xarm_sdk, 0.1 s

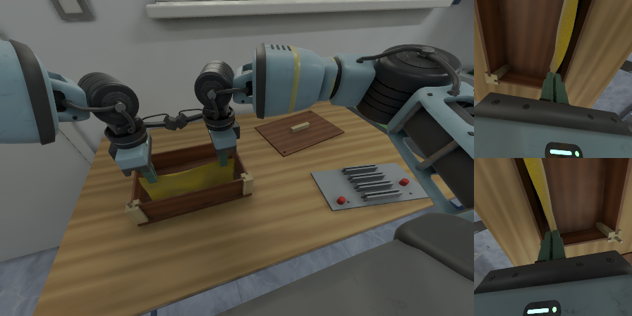R 513 -90 140, -1 0 -100, 100 0 -1, 2. L 514 95 140, 0 1 -100, -100 1 0, 2. Base. Head -18 45. Camera 187 -25 482, 67 -22 -71, -31 -95 0
right.set_servo_cartesian([513.5, -90.1, 139.6, -179.7, 0.2, 89.9])
right.set_gripper_position(19)
left.set_servo_cartesian([513.9, 95.4, 139.8, 179.8, 0.4, -90.6])
left.set_gripper_position(19)
base.move(0.0, 0.0, 0.0)
head.move(-18.0, 45.1)

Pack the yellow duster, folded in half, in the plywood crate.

right.set_servo_cartesian([528.0, -90.6, 130.6, -179.7, 0.2, 89.8])
right.set_gripper_position(37)
left.set_servo_cartesian([528.7, 95.8, 130.8, 179.9, 0.4, -90.6])
left.set_gripper_position(38)
base.move(0.0, 0.1, 0.0)
